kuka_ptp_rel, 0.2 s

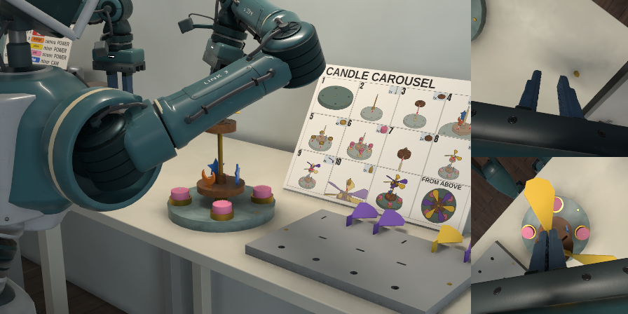R joints 116 26 -90 90 -48 99 -82, 385 -51 213, -27 15 -95, 46 89 1, 2. L joints 139 54 -116 117 -59 92 78, 360 226 176, 0 0 -100, -34 94 0, 25. Torso joints 263. Base. Camera -450 -1049 496, 64 71 -29, 74 -67 -1

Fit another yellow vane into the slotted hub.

R: PTP_REL {A1 1.08, A2 -0.36, A3 -0.29, A4 1.04, A5 -1.37, A6 -0.41, A7 1.33}
R: GRIP(0.0)
